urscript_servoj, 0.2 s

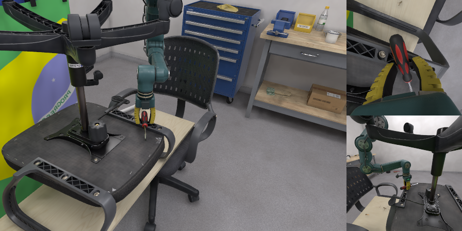R joints 55 -47 25 116 0 -94 0, 37 -161 770, 0 0 -100, 82 57 0, 40. Torso joints 323. Base. Camera 529 -955 1425, -34 76 -55, 89 45 7
servoj([0.9624, -0.8199, 0.4370, 2.0290, -0.0049, -1.6473, 0.0046])
rq_move(145)
set_torso([0.323])
set_base([0.000, 0.000, 0.0000])

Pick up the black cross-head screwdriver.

servoj([0.9669, -0.8174, 0.4378, 2.0277, -0.0021, -1.6488, 0.0007])
rq_move(137)
set_base([0.000, 0.000, 0.0003])
